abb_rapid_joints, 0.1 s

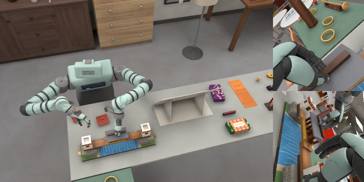R joints 104 76 -43 121 103 -72 35, 575 -96 165, 37 12 -92, 49 82 30, 47, tips 13 10 105, 18 69 105, 3 69 105. L joints 131 59 -74 84 -121 93 -151, 680 89 170, -6 -15 -99, -100 7 5, 9, tips 13 -29 105, 18 -51 106, 4 -50 103. Torso joints 42. Base. Camera 1390 35 1445, -61 16 -78, 25 97 0
T_ROB_R: MoveAbsJ [104.3,76.1,-42.6,120.8,103.3,-71.7,34.7], vmax, fine, tool0;
T_ROB_R: g_MoveTo 46.7;
T_ROB_R: Set_thumb [12.8,9.6,104.6];
T_ROB_R: Set_index [17.7,69.2,105.3];
T_ROB_R: Set_middle [3.5,68.8,104.9];
T_ROB_L: MoveAbsJ [131.3,58.8,-73.8,84.3,-121.1,92.8,-151.2], vmax, fine, tool0;
T_ROB_L: g_MoveTo 9.4;
T_ROB_L: Set_thumb [13.4,-28.8,105.1];
T_ROB_L: Set_index [18.0,-51.3,105.9];
T_ROB_L: Set_middle [4.2,-50.2,103.3];
Set_torso [41.6];
Set_base [0.0,0.0,0.0];

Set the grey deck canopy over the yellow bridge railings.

T_ROB_R: MoveAbsJ [104.2,76.1,-42.5,120.8,103.4,-71.6,34.5], vmax, fine, tool0;
T_ROB_R: g_MoveTo 47.2;
T_ROB_R: Set_thumb [13.0,9.6,104.7];
T_ROB_R: Set_index [17.7,69.4,105.3];
T_ROB_R: Set_middle [3.4,68.0,104.8];
T_ROB_L: MoveAbsJ [131.3,58.8,-73.8,84.3,-121.2,92.7,-151.2], vmax, fine, tool0;
T_ROB_L: g_MoveTo 0.0;
T_ROB_L: Set_thumb [13.5,-40.6,101.6];
T_ROB_L: Set_index [17.7,-46.9,104.7];
T_ROB_L: Set_middle [4.2,-43.6,100.2];
Set_base [0.0,-0.2,0.0];
